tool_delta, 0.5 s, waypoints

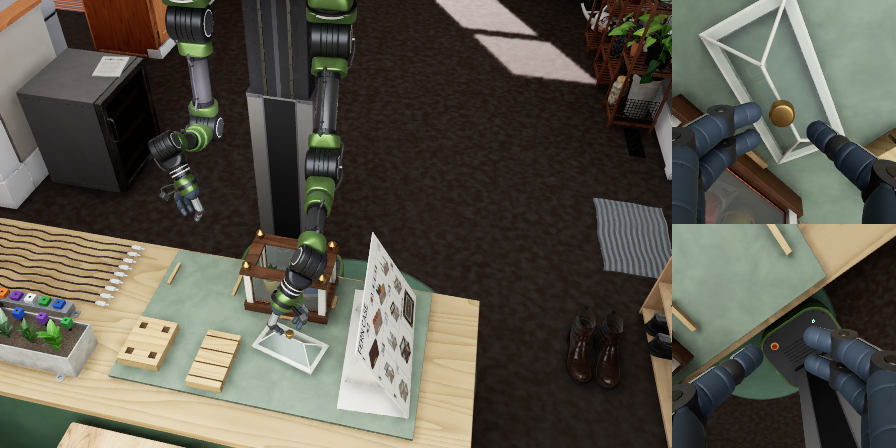R -438 1276 1378, 0 100 0, -73 0 69, 30, tips 0 -24 145, 12 23 146, -12 23 146. L -116 1361 1009, 0 100 0, -85 0 -53, 34, tips 0 26 146, 12 -25 146, -12 -25 147. Base. Camera 2301, 1 69 72, 100 -1 0

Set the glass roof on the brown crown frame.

R500500500500500500499t500499500i500501500m500500500 L499501530500500500501t500501500i500500500m500499500 B500500500
